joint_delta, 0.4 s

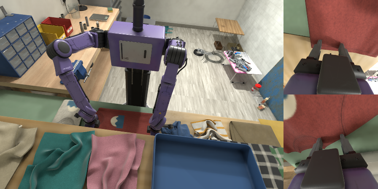R joints 110 23 30 92 -53 -47 -31, 511 -201 801, 1 0 -100, 100 0 1, 61. L joints 118 -7 5 93 5 -29 -71, 502 177 800, 0 0 -100, -100 0 0, 58. Torso joints 773. Base. Camera 913 98 1686, -65 -3 -76, -11 99 6

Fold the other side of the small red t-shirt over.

R489496499492497507498500 L489499499493498505499500 B500500500
